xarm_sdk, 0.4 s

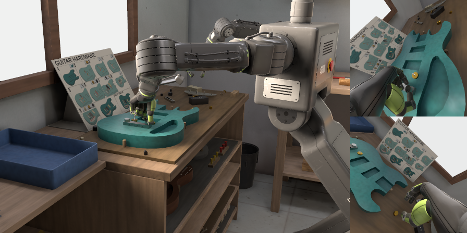R 483 -177 186, 0 0 -100, 96 28 0, 27, tips 15 26 124, 24 68 125, 6 68 125, -10 40 66, -21 39 60. L 461 199 70, -1 0 -100, -82 57 1, 11, tips 17 -29 106, 18 -66 108, 7 -43 74, -10 -41 64, -22 -39 59. Base. Camera -333 1240 496, 52 -80 -29, -84 -55 1
right.set_servo_cartesian([482.7, -176.6, 185.9, 179.9, 0.0, 106.5])
right.set_gripper_position(242)
right.move_thumb(14.8, 25.8, 124.4)
right.move_index(23.7, 68.0, 125.0)
right.move_middle(5.9, 68.3, 124.9)
right.move_ring(-9.8, 40.4, 66.2)
right.move_little(-21.0, 38.7, 59.8)
left.set_servo_cartesian([461.4, 199.3, 69.9, 179.6, -0.2, -124.5])
left.set_gripper_position(97)
left.move_thumb(17.5, -28.6, 106.2)
left.move_index(17.5, -65.8, 107.7)
left.move_middle(6.5, -43.1, 73.7)
left.move_ring(-9.8, -41.0, 64.5)
left.move_little(-21.6, -39.4, 58.9)
base.move(0.0, 0.0, 0.0)

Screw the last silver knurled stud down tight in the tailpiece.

right.set_servo_cartesian([482.6, -176.6, 184.8, 179.9, -0.1, 106.5])
right.set_gripper_position(243)
right.move_thumb(15.0, 25.8, 124.4)
right.move_index(23.7, 68.4, 125.0)
right.move_ring(-9.9, 40.2, 65.4)
right.move_little(-20.7, 38.6, 59.8)
left.set_servo_cartesian([461.7, 200.8, 69.1, 179.5, 0.2, -87.4])
left.set_gripper_position(99)
left.move_thumb(17.4, -28.5, 106.2)
left.move_index(17.3, -65.0, 107.5)
left.move_middle(6.5, -43.8, 72.9)
left.move_ring(-9.8, -40.0, 65.5)
left.move_little(-21.5, -39.4, 60.0)
